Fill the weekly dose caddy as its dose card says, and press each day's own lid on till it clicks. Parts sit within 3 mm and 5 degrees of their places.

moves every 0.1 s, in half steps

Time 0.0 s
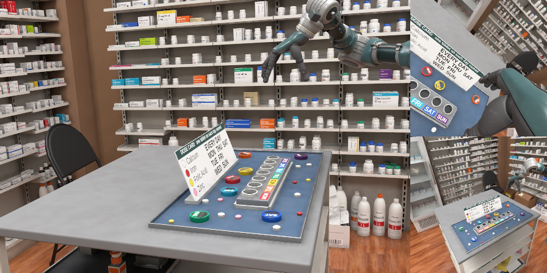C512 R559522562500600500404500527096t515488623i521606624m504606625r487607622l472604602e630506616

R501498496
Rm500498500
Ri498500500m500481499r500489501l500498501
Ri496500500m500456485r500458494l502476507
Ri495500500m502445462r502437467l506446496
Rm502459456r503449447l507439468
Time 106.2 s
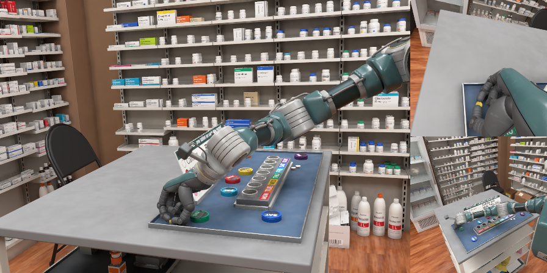C512 R477592465472592474430500572001t518534606i519556608m506543572r490540564l479539558e558548528

R516474510t499502499m500500497r500500497
R531462521t499501499i500497499m500500497r500500497l500500498
R544456530t500501500i500498500m500500497l500501498e502492556
R562458545500498500500t500501500r500501498
R575462552t500501501i500500501m500500506r500500505l500499505
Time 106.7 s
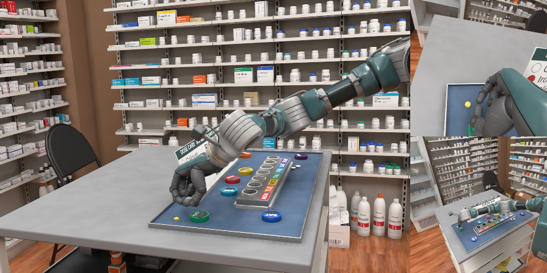C512 R486583472472592474430499571000t518536605i519552607m506543568r490540561l479540555e558547540

R584474557501498498500t500504501i500499501l500499505
R586480558t500504501e528506582
R587488560501498498500t500505500e533504582
R576492554t500505500e532504571
R546498531501498498500t500502499i500497499m500500499
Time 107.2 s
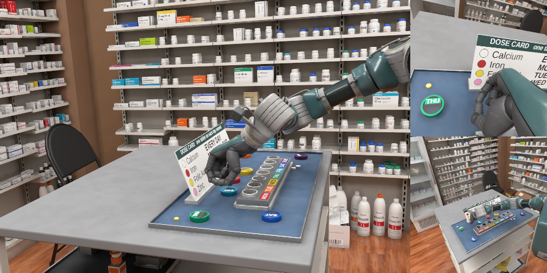C512 R506578488473592473429500570000t517540607i519552608m506543574r490540566l479539559e565549561

Ri500496498m500500497r500500498l500500498
Rt501502498i501496498r500500497
Rm500500497l501500497
Rm500500497r500500497
Rt500502499r499501498l500501498
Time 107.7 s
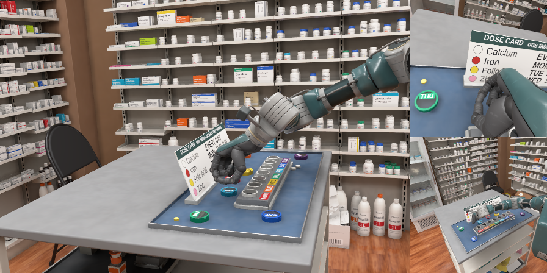C512 R508579489474593473428500570000t518540606i520551608m506543571r491540563l479539557e566550562

R503496491t500501499i500499499
R504490476t500495501i499506500m500500502r500500502l500500501
R491492459503500499500t500490500i498513500m500500505r500499503
R467504442506500496500t500489500i498514500r500499503l500500502
R444516438507502492500r500500502l500500502
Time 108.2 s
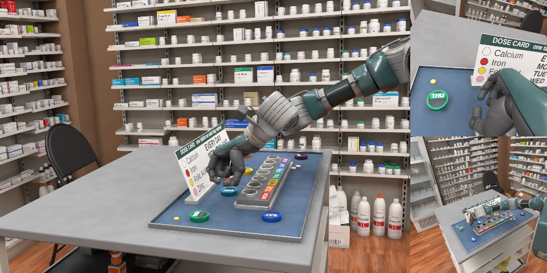C512 R505578482475593475429500570007t518531607i518562608m506543573r490540564l479539557e563549554

R427522442510502491500r500500502e467482414
R419522454510502491500e470476417
R416522466509502493500l500500501e474474419
R428522477506502494500
R443522486
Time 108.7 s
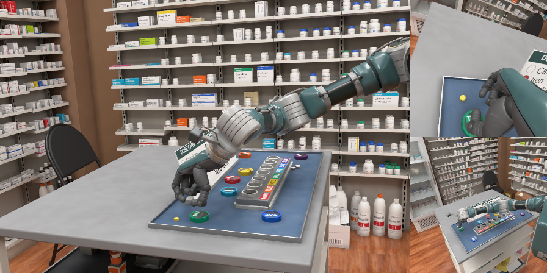C512 R486584471483597483430500571012t518528607i517566608m506543574r490540566l478539559e556544533

R467518492
R486508497
hold
hold
hold
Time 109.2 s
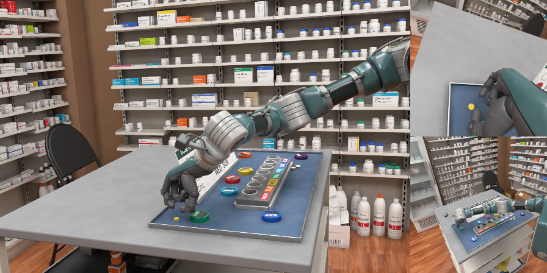C512 R481587470482597483430500571012t518528607i517566608m506543574r490540566l478539559e556544529

R502512494
R499526491
R499530491
R498524493
R499514496
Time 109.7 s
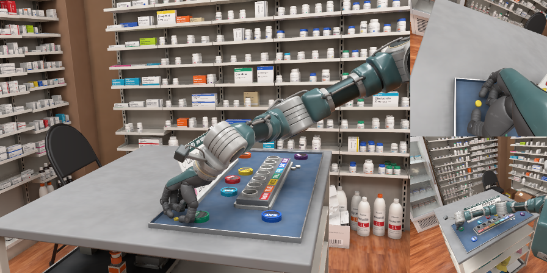C512 R480592469482597483430500571012t517528606i517566608m506543574r490540566l478539559e557546527

hold
hold
Rt500502501i500497500
R503502499t500505501i500495500
hold
Ri501495500
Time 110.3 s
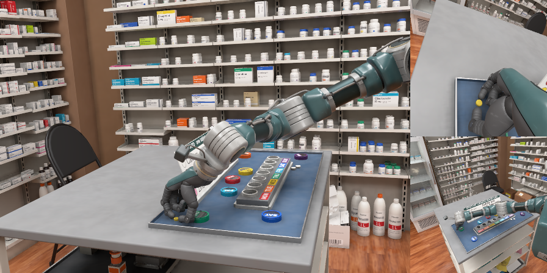C512 R480592468482597483430500571007t517531607i518562608m506543574r490540566l478539559e557546527

Ri501495500
Ri501495500
Rt500503500i500495500
Rt500504500i500495500
Ri500497500
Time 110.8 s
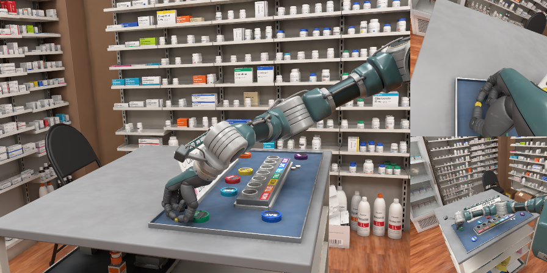C512 R480592468482597483430500571001t517533607i518556609m506543574r490540566l478539559e557546527

R501504503t501501499i501498498
R501502503t501503498i501496497m500500497r500500497l501500498
R504492506
R512476508t500504498i501495498m500500497r500500497l501500497
R526460518t500503498i501496498m500500497r500500497
R542454525t499502499i500497499m500500497r500500497l500500498e498490548
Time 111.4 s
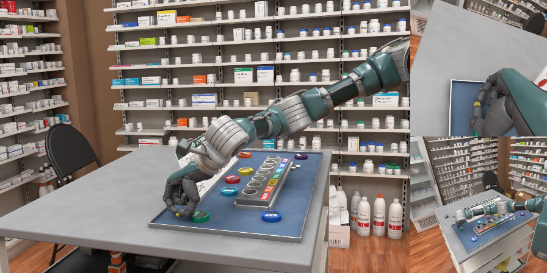C512 R482588471482597483430500571001t518534606i519556608m507543570r490540563l479540556e556546530

R559456538m500500497r500501498l500501498
R570462548
R580472556501498498500i501496498r500502499
R584482557
R584488557501498498500t501503498i501495497m500501499r500501499l500500499e528508578
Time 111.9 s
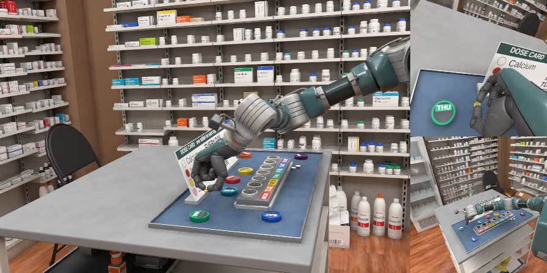C512 R500579484482597483429500571001t517534607i519556609m507543567r490541560l479541554e560547549

R586494556501498498500r499501498e532506577
R586498556501496498500m500501498l500500498e537506575
R586504556e542508574
R579508553
R571514546
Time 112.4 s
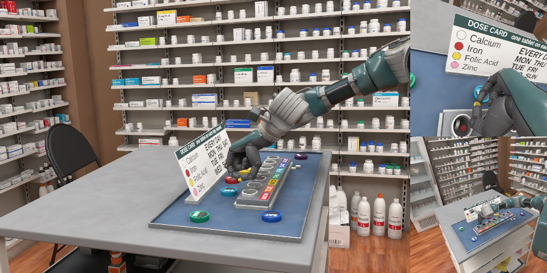C512 R520579499483597482428500569002t518534607i519556608m507545565r490542558l478541552e569549568

R552518533
R535522521t500502499i501496498
R518514509t499502499m500499501r500500501l500500501
Rm500499502
R503500499i500497498r500499502l501500502
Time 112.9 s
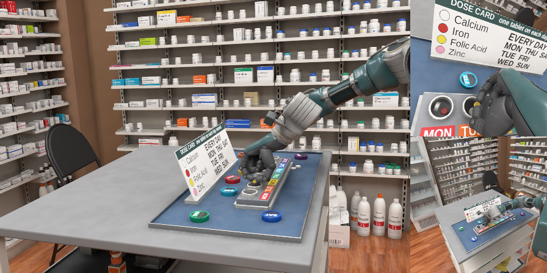C512 R528583505483597482428500569001t517533607i519555608m507544566r490542559l478541553e575550575

Rm500500502
hold
hold
R502502494t500501499i500498499
R503504492t501500500i500499500m500500499
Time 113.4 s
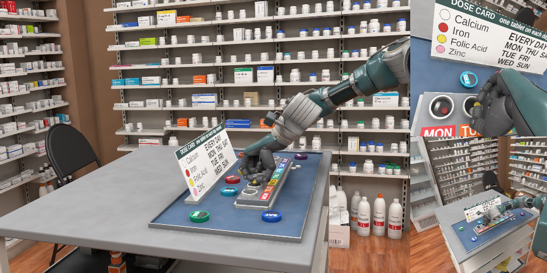C512 R528584504484597482428500569001t517534607i519556608m507544568r490541560l479541554e575551575

R503500492t500499500i500501500
R503496499t500498500i500502500
R512488513t500497500i500503500
R526484528502496501500t500493500i499509499m500500502r500500502l500500502
R539486546503478499500t499493499i498511499m500500505
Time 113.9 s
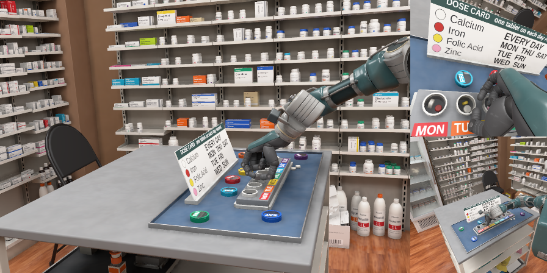C512 R531582508484597483426500568010t517528607i518562608m507544568r490541561l478540555e576550577

R546490556506460494500t500496500m500500506r500500503l500500503e561448592
R545494558511446493500t500499500
R540498550513438492500i500501500m499500503r500500502
R534502542513434492500r500500502l500499501
R531500538513432494500m500500501
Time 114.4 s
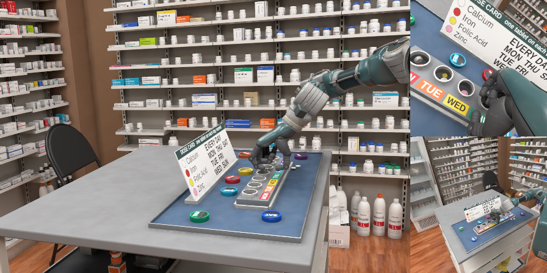C512 R542581522497599488403500522015t517526607i517568607m506543574r490541565l478540558e593535599

R530498536513432498500r500499501
R528498535513434498500r500499501l501500501
R529500533515434501500
R527502533514434503500l501500501
R529502533513434505500
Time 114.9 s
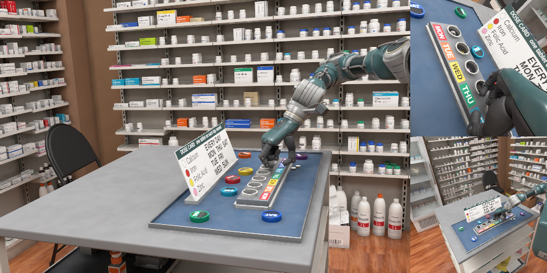C512 R549582532499600501407500464016t517526607i517568607m506544574r490540566l479539559e612520610

R529502533513434505500
R529502533513432507500
R529502533510432508500
R531502532509434510500
R531502532509438510500
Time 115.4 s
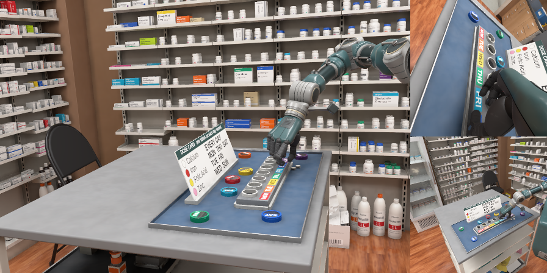C512 R555582540490599507438500422016t517526607i517568607m506544574r490540566l479539559e626508613

R530502534507440511500e540470499
R532504537505442510500e540474499
R537504540502444511500
R543506547503446510500
R542510549501456509500
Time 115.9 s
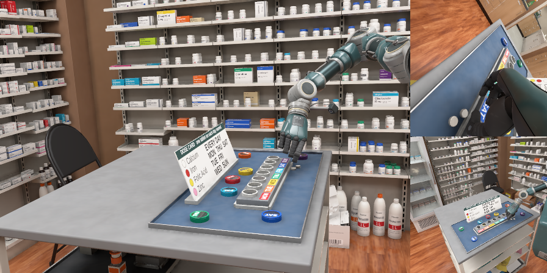C512 R563584553476597503486500401016t517526607i517568607m506544574r490540566l479539559e637501613

R536516542500474506500
R525516532
R514510515
hold
hold
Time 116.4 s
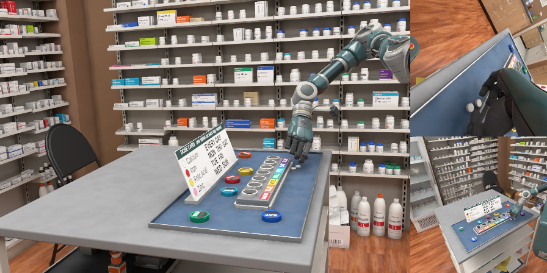C512 R567586559474597501493500400016t517526607i517568607m506544574r490540566l479539559e642498612

hold
hold
hold
R499500496
hold
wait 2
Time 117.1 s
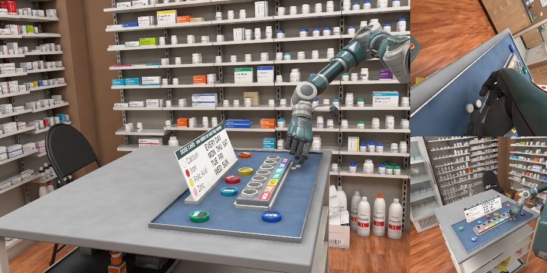C512 R567586558474597501493500400016t517526607i517568607m506544574r490540566l479539559e642498612

R501508503
R501516504
R499520504
R496520501
R494520498
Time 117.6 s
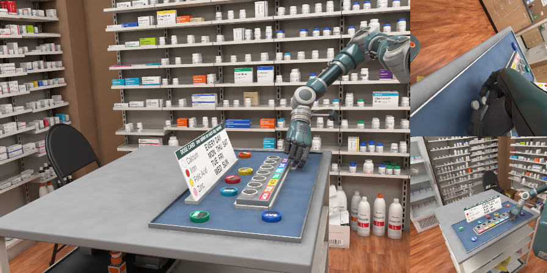C512 R567590559474597501493500400016t517526607i517568607m506544574r490540566l479539559e640500612

R496518499
hold
R500504500
Ri500500501
hold
Rt500503500i500498501
R501502498t500505500i500496501
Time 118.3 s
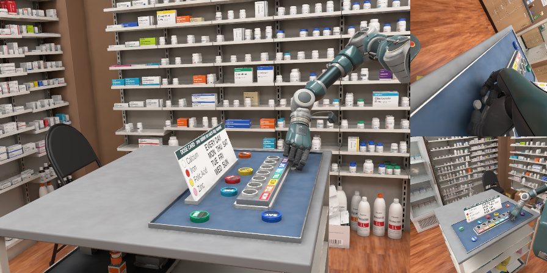C512 R566592559474597501493499400014t517527606i517568607m506544574r490540566l479539559e639501613

hold
R500502500i500496501
Ri500496501
Rt500501500i500496501
Rt500502500i500495500
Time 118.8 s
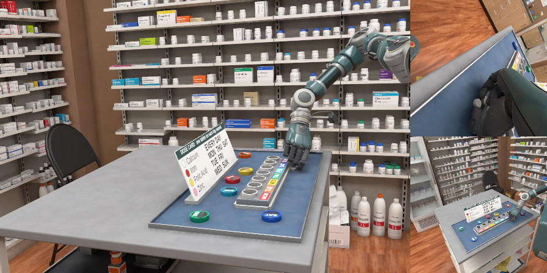C512 R566592559474597501493499400008t517531606i518565608m506544574r490540566l479539559e638501613

Rt500502500
Rt500503500i500495500
Ri500496501
Rt500502500i500496501
Rt500499499i500499500
Rt501501498i501497498m500500497r500500498l500500498
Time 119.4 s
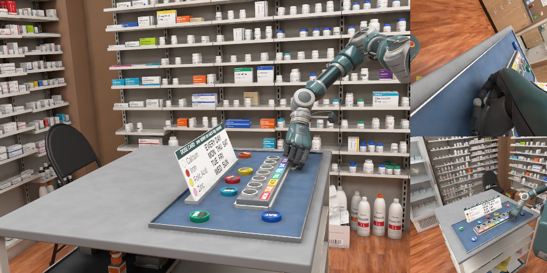C512 R566592559474597501493499400005t517533606i518561608m507544574r490540566l479539559e639501613

Rr500500497
Rt501503499i501496499m500500497l501500497
Ri500497500m500500497r500500497
Rm500500497r500500497l501500498
Rm500500497l500500498
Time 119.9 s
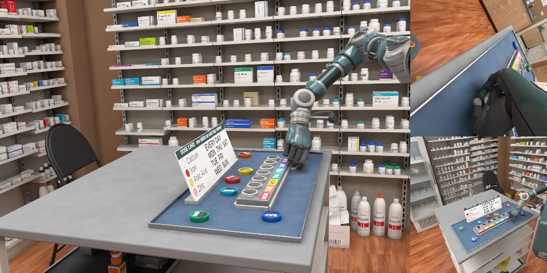C512 R566592559474597501493499400004t518534606i518560607m507544569r490540562l479539556e639501613

R500500500t500503499m500500497r500500497l500500498
R499488502i501497499m500500497l500500498
R492472504r500501498l500501498
R476456507i500496499m500501498
R456450510t500502499i500498499m500501499l500501499
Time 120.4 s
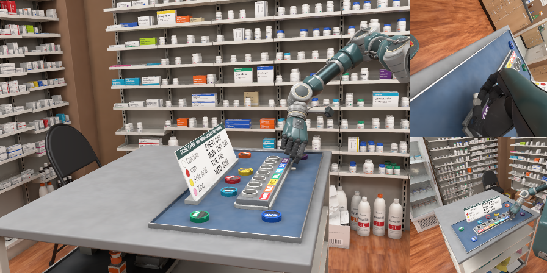C512 R563586561474597502493500400003t518534606i518560607m507544565r490541559l479540553e640500613

R436458518t500501500m500500501r500501500l500500501
R427472521m500499502r500501501
R436494518m500499502
R454508511t500502499i500498500m500500502l501500501
R477510505
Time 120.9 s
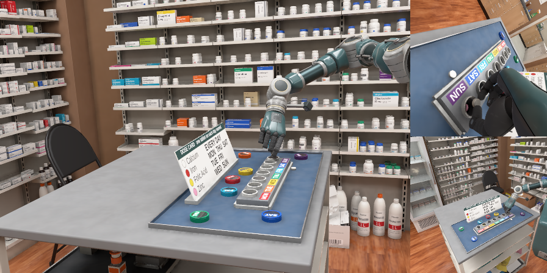C512 R547583565474597501493500400003t517533606i518559607m507544567r490541560l479540554e631506613

hold
hold
hold
hold
hold
R504504499t500501499i500499499
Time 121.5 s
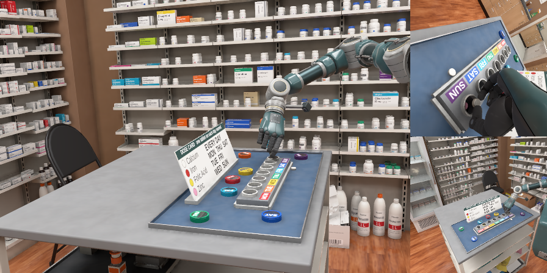C512 R547583565474597501493500400003t517533606i518559608m507544568r490542560l479540554e630507613

R504508499t500501500i500499500
R504504499t500499500i500501500
R505496498t500498500i500502500
R513486492t500497501i500503500
R524482485501504503500t500494501i499506500m500500502r500500502l500500501
